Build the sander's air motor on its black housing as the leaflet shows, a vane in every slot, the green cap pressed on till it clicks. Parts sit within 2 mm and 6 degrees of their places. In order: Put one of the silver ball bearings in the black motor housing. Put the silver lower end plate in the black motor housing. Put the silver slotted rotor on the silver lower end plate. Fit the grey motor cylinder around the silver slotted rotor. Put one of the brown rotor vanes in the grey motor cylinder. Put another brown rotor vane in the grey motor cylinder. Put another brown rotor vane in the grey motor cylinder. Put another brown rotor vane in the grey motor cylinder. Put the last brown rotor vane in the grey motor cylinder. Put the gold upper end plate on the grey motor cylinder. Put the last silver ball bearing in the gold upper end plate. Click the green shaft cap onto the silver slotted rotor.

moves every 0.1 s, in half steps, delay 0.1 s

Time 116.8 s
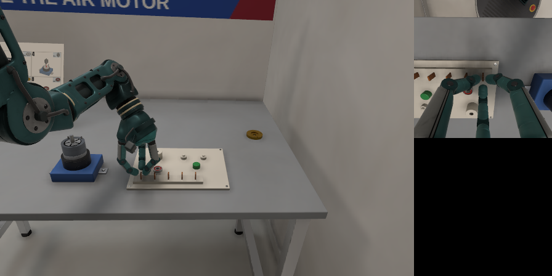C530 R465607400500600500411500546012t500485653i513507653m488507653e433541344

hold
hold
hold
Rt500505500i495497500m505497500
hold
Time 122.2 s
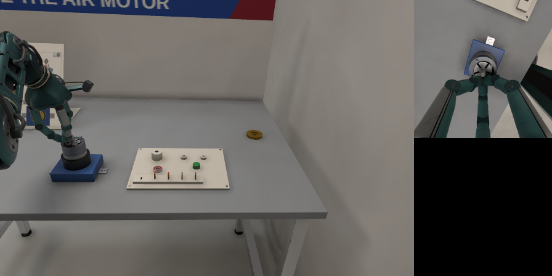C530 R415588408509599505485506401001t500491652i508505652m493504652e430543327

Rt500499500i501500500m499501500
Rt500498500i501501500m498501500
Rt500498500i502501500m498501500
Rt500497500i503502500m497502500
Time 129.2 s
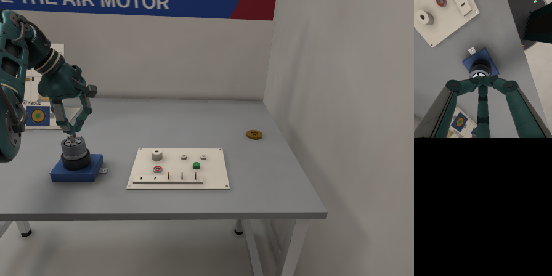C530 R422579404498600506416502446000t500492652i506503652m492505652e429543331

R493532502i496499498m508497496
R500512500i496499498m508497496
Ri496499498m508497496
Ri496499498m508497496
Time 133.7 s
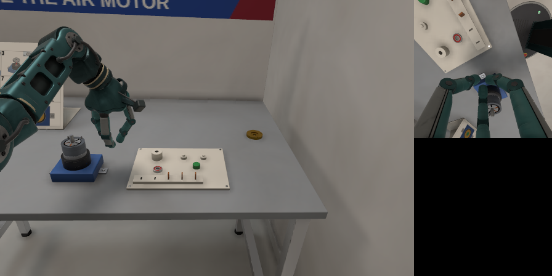C530 R451586402497600507416501446011t500485652i511507652m488507652e429543324

R593538493496500496500t500503499i496498498m504498498
R592540495494500497500t500499501i503502502m497502502
R589544495494500497500t500499501
R582546494496500496500
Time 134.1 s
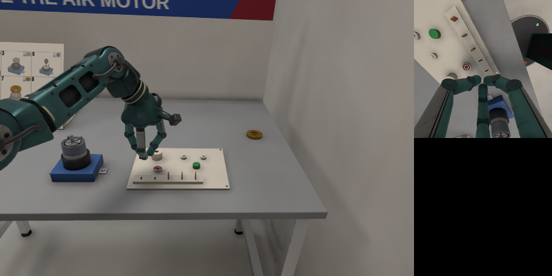C530 R471594400498600502416500446007t500487652i510506651m490506651e429543328

R562542494497502497500
R541534497
R520520499499500499500
hold
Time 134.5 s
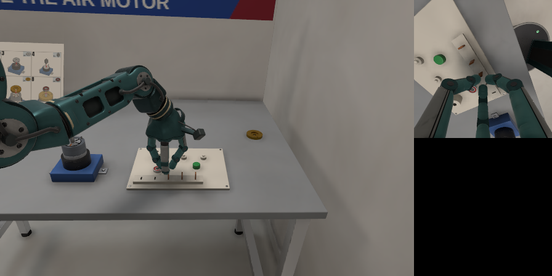C530 R483602398499600500416499446011t500486652i512507653m488507653e432543334

hold
hold
R500508500
R500514500
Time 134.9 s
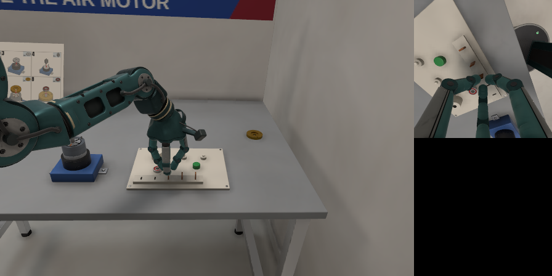C530 R483603399500600500416500446011t500486652i512507653m488507653e432543334

R500520500
R500522500
R500518500
R500510500
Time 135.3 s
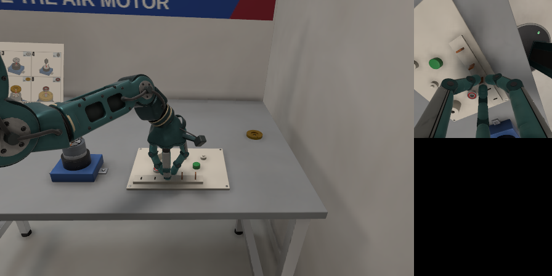C530 R483607399500600500416500446011t500486652i512507653m488507653e433542334

R500504500
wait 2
Rt500503500i497498500m503499500
Rt500505500i495497500m504497500
Rt500505500m505497500
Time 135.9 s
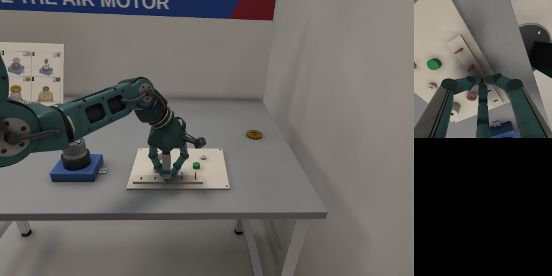C530 R483608399500600500416500446008t500487652i511506653m489506653e433542334

Rt500505500i495497500m505497500
Rt500501499i498499499m502499499
Rt500504497i495497496m506497496
Rt500505497i493496495m508496495
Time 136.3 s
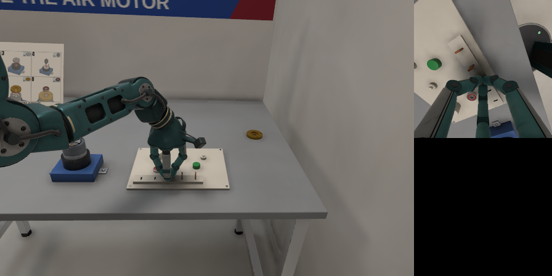C530 R483607399500600500416500446002t500490653i507504653m491505654e433542334

Rt500506497
Rt500505498i495497498m506496497
Rt500504498i496498498m505497497
hold
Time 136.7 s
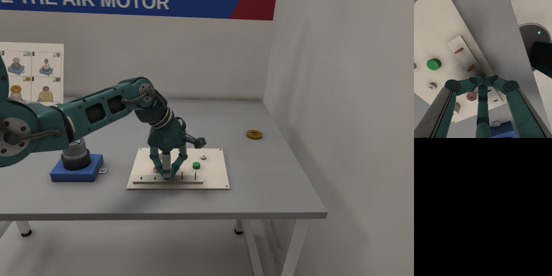C530 R483608399500600500416500446000t500491652i506504652m492505653e433542334

R500498500
R500484500500504500500
R499472501500512500500
R499476501501536499500
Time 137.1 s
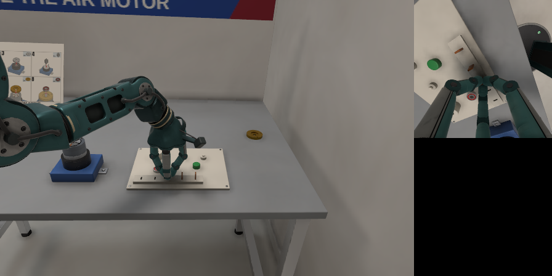C530 R483605399500600500414500448001t500491652i506504652m492505652e433542334

R497486503501562499500
R498492509503580500500
R499492516504590501500t500505498i495497497m506496496
R501492517504594501500m507495496
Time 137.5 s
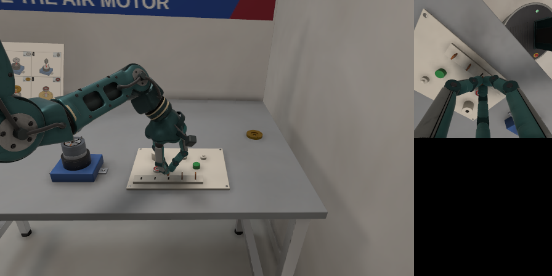C530 R483603399500600502401501484001t500491652i506504652m492505652e434542337

R501492517507594501500m507495496
R502494518509594502500m507495496
R502494518510594504500m507495496
R505492521512594505500i495496497m507495496
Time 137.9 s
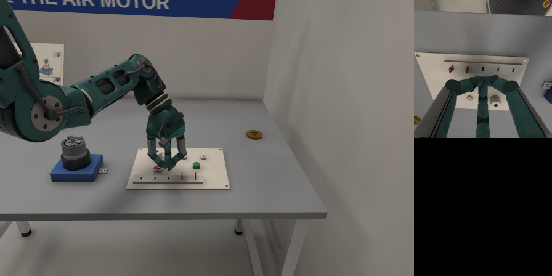C530 R483601403502600507418498557000t500491652i506504652m492504652e440539351

R507492525514592505500
R516492536522590506500
R520494546529588504500i496497498m506496497
R523494549533588506500t500504498i497498498m505496497
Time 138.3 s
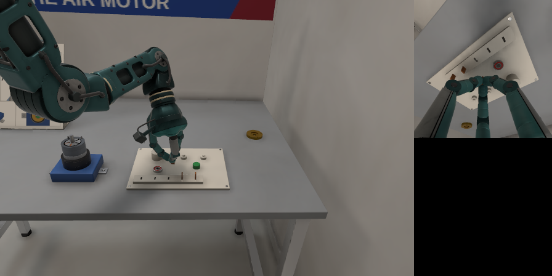C530 R485599410507598518471484595000t500491652i506504652m492504652e446536359

R520494543533588508500m505496497
R513494533532588513500i496497498m505496497
R505494524526588516500t500505498i496497498m506495497
R498494511521590522500t500505497i495496497m507495496
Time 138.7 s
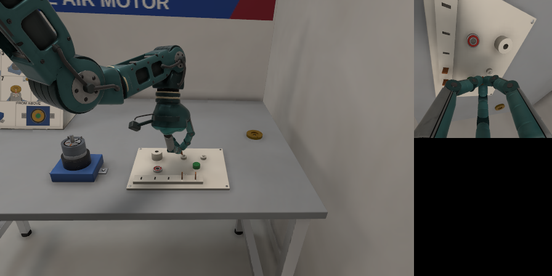C530 R489598419518593532534463587001t500491652i507504652m492505653e449534360

R490494502515590528500t500506497i495496497m507495496
R483494489508588532500i495496497m507495496
R474492479503586535500i495496497m507495496
R463492466496586537500m507495495
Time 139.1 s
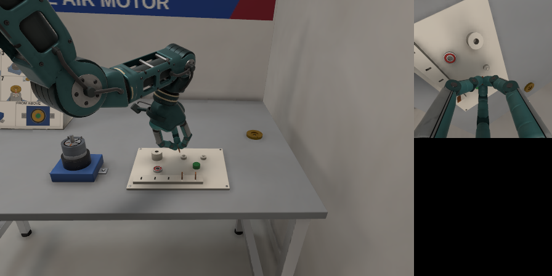C530 R487597419520593530580467550000t500491652i506504652m492505653e450535357

R456492457489586539500m507494495
R454492455487586537500m507495495
R457492458487586532500m506495496
R462490465490590526500m506495496
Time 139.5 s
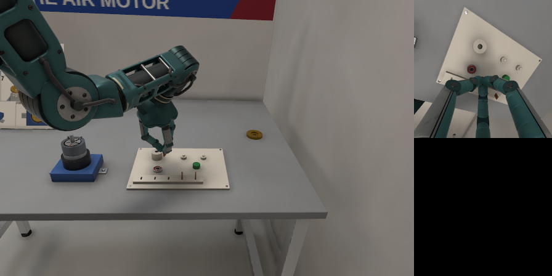C530 R477595410506599513599496484000t500491652i506504652m492504652e446539348

R465488473492592520500m507494496
R462488476491592516500i495496497m507494496
R459490476491588513500i495496497m507494496
R463490485492578509500i495496497m507494496
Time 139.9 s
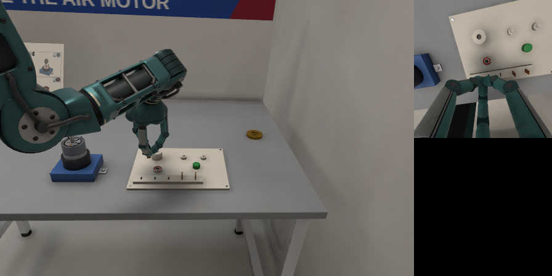C530 R470593404499600506573505432000t500491652i506504652m492504652e439541340

R467490492492566506500i495496497m507494496
R465486500494550503500i495496497m507494495
R453482503499532501500i495496497m507494495
R430470509500516500500i495496497m506494495
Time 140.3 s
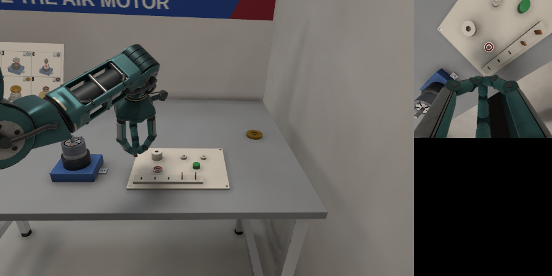C530 R462591402496600502533503405000t500491652i506504652m492504652e432543332

R410462512t500504498i498498498m504496497
R397460514m504496497
R393462516i498498499m505495497
R392470518t500505498i497497499m506495497
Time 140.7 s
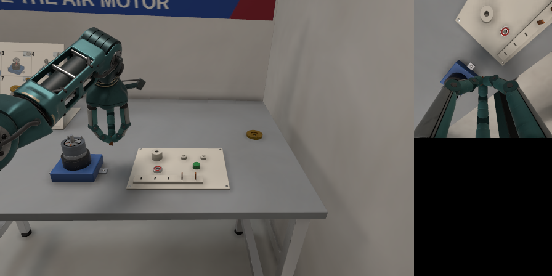C530 R445583405496600502526503403001t500491652i507504652m492505652e429543327

R400482517i496497498m506495497
R434510510i496496497m506494496
R472536504t500506497i495496497m507494496
R494532500i495496497m507494495
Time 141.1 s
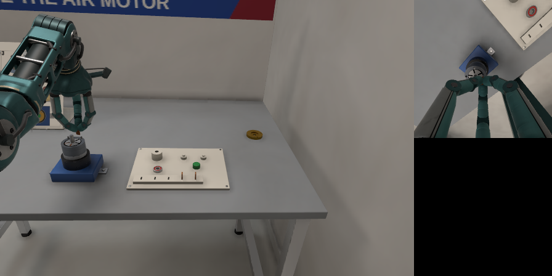C530 R425581408497600502526503403000t500491652i506504652m492505652e429543326

Ri496496498m507494496
Rt500504498i498498499m505495497
Ri498498499m504495497
R500502500m505495497
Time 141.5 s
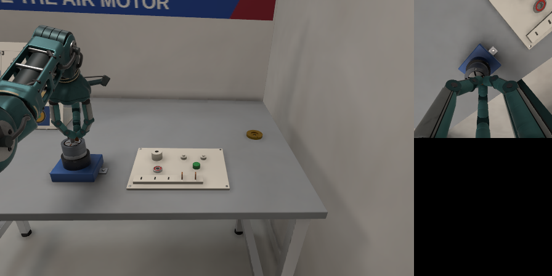C530 R424584408496600502526503403000t500491652i507504652m492505653e429543326

R500504500m505495497
R500506500m505495497
R500506500m505495497
R500504500m505495497
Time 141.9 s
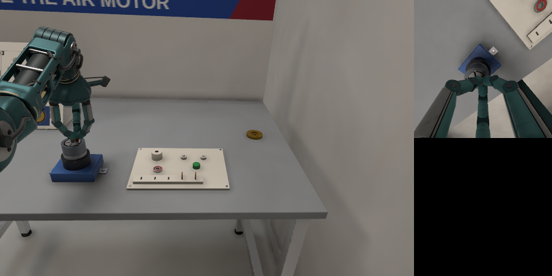C530 R424585408496600502526503403001t500491652i507504653m492505653e429543326

R500504500m505495497
R500506500m505495497
R500508500m505495497
R500508500m505495497
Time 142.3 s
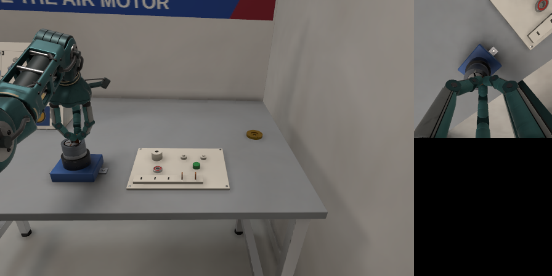C530 R424586408496600502526503403001t500491652i507504653m492505653e429543325

Rm505495497
Rm505495497
Rm505495497
Rm505495497
R500500500m505495497
R500502500500500506500m505495497
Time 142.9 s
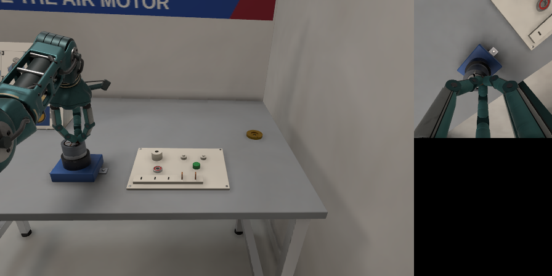C530 R424587408496600502526503403001t500491652i507504653m492505653e429543325

R501504499502502510500m505495497
R503506500503502511500m505495497
R503504500503500511500t500503498i498498499m504496497
R503502500t500501499i499499499m501499499
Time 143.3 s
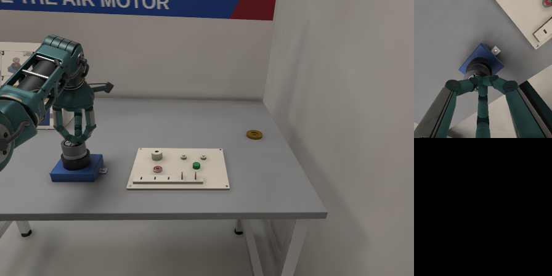C530 R424588408488599504525507403001t500491652i507504653m492505653e429543324

R501502499t500499500i501500500m499500500
Rt500499500i501501500m499501500
R500500500t500498500i502501500m498501500
Rt500498500i503502500m498501500
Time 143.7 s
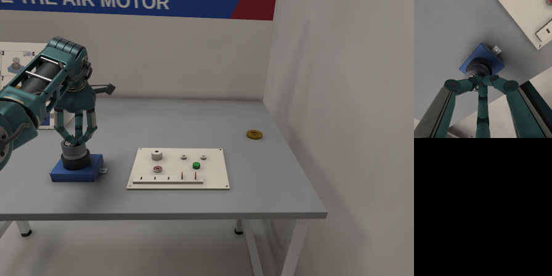C530 R425588408487599504525507403004t500489652i508504653m490506653e429543324

Rt500495500i506504500m495503500
Rt500492500i508505500m493504500
Rt500494500
hold
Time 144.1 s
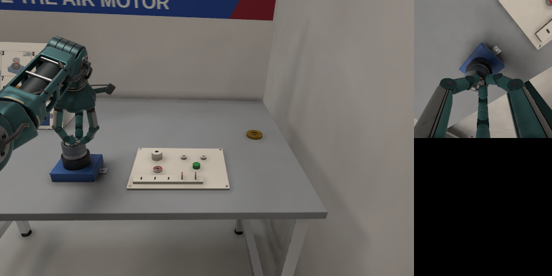C530 R425588408487599504525507403018t500482652i515509652m484509653e429543324

Rt500498500
hold
hold
Rt500498501
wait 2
R507474498500502500500
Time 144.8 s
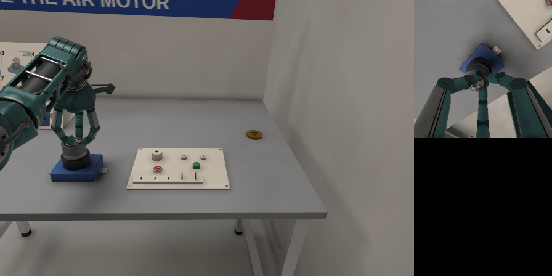C530 R425588408487599504525507403021t500481652i517510653m483510653e429543324

R520452499499504499500t500501501i497499500m503498500
R552464496498506496500t500502499i498499499m503498499
R585490493497508494500t500506498i493496497m507496497
R601508490497508494500t500502500i499500500m501499500
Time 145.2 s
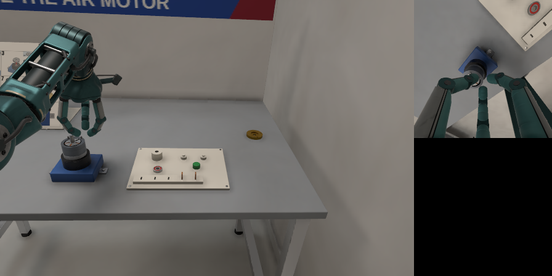C530 R435582407490599504521506402016t500483652i514508652m486508652e429543326

R603516491497508494500t500503499i497498499m504498498
R601520490497508494500t500500501i501501501m500500501
R600522491497508494500t500501500i499499500m501499500
R600526491497508494500t500504499i495497498m505497498
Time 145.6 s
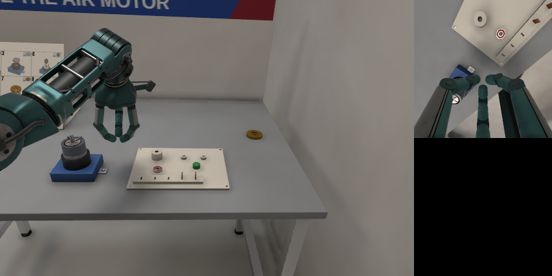C530 R457585405493600502515503401012t500485652i513507652m488507652e430543331

R600528491497508494500t500501500i500500501m501500500
R599532490498510493500t500503499i497498499m504498499
R597534491498508493500t500498501i502501502m497502502
R592540492498508493500i502501501
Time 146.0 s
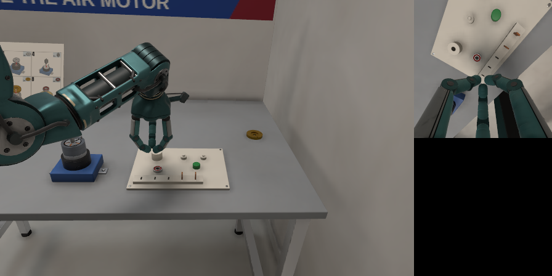C530 R475591403496600501510502400006t500488651i510506651m491505651e435542335

R585544493498508493500t500498501
R562546494500506494500
R538538497498504496500
R515522498
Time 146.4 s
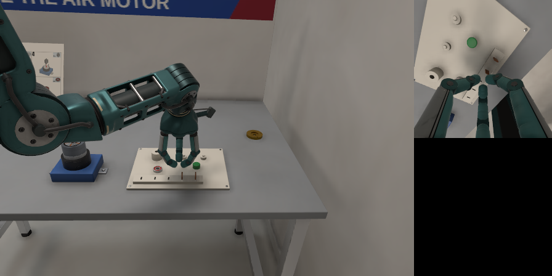C530 R491601401499600500505500400011t500485652i512507652m488507652e442541340

hold
hold
hold
R500508500
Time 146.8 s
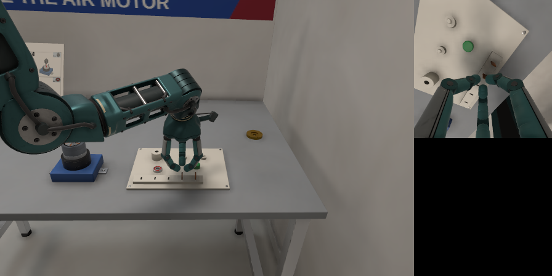C530 R492602401500600500504500400012t500485652i512507652m488507652e443541341

R500516500
R500520500
R500522500
R500518500
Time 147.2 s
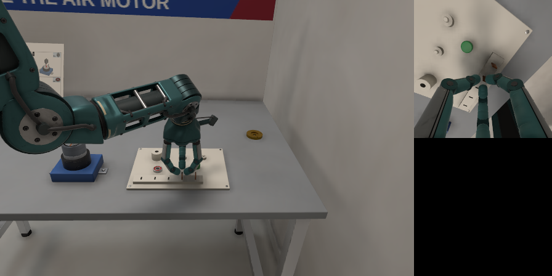C530 R492606401500600500504500400012t500485652i512507652m488507652e443541341

R499510499
R500504500
hold
hold
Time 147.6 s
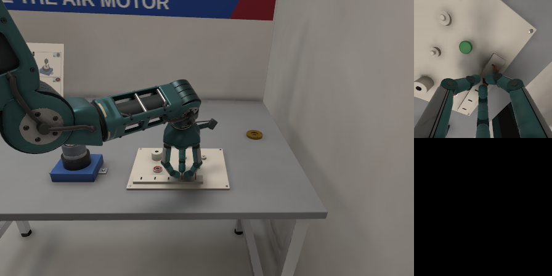C530 R492608401500600500504500400012t500485652i512507652m488507652e443541341

Rt500503500i498499500m502499500
Rt500505500i496498500m504498500
Rt500505500m504497500
Rt500505500i496497500m505497500
Rt500505500i495497500m505497500
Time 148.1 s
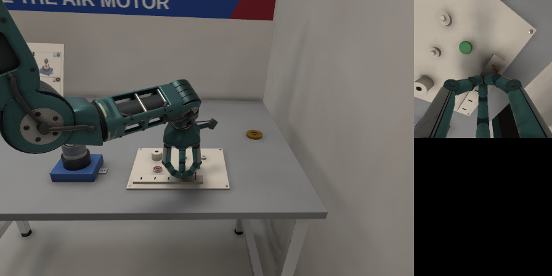C530 R492608401500600500504500400004t500490652i509505653m491505653e443541341

Rt500501500i499499499m502499499
Rt500503497i495497496m506497496
Rt500505496i492496494m508495494
Ri493496496m507496495
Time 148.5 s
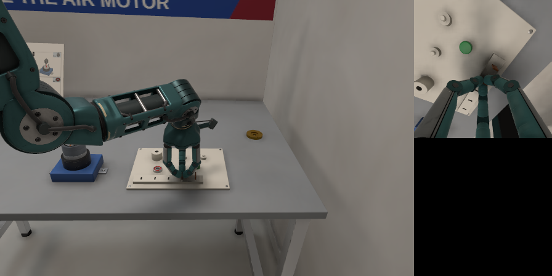C530 R492608401500600500504500400001t500492653i509505653m492505653e443541341

Rt500504498
hold
hold
R496480502500498500500
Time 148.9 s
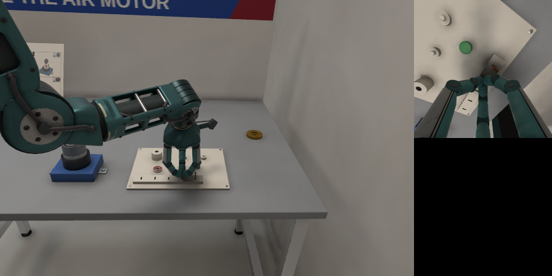C530 R492608401500600500504500400000t500493651i508505652m493504652e443541341

R487460502500494500500
R456448506500486500500
R425448510500480500500
R407450513500476500500
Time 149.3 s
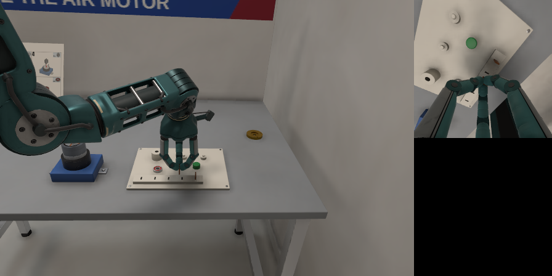C530 R488601402500600500509500400000t500493651i508505652m493504652e441541340

R401452513500476500500
R400456514500478500500
R402460516500478500500
R402462516499478501500
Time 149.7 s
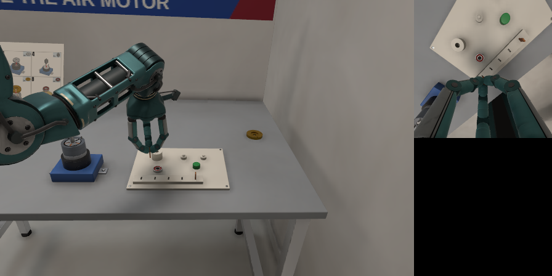C530 R468590405501600500526500403000t500493651i508505652m493504652e434542335

R399462516499478501500
R399464516500478500500
R396468516500478500500
R396472516499478501500
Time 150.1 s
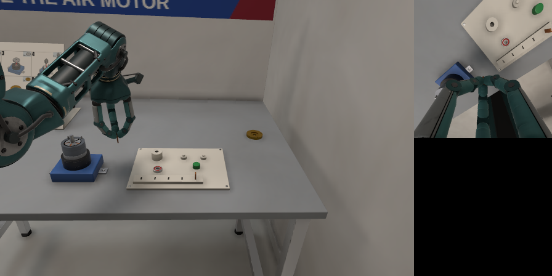C530 R447582408502600500541499409000t500493651i508505652m493504652e431543333

R396476516499478501500
R396488516499476501500
R404504516499474501500
R440528510500482503500
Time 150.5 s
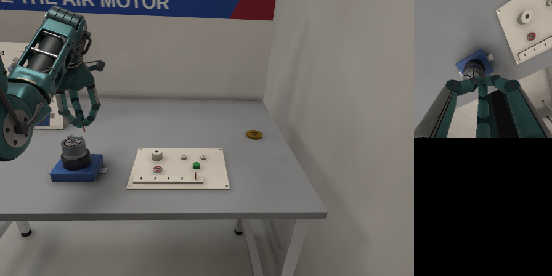C530 R422578412503600499558498419000t500493651i508505652m493504652e429542337

R476542505
R497532500
hold
R503502500
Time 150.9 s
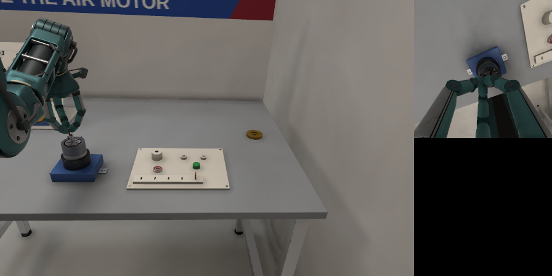C530 R416584413502600499562498422000t500493651i508505652m493504652e429542336

hold
hold
R500502500
R500506500499500499500
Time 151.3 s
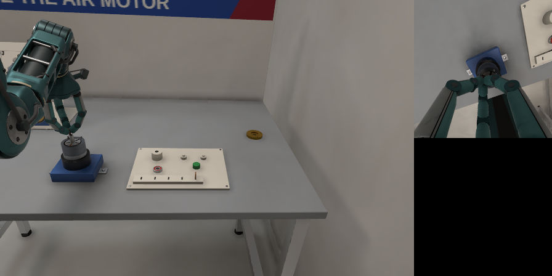C530 R417584413502600500562499422000t500493651i508505652m493504652e429542335

R500506500
R500504500
R500506500
R500508500
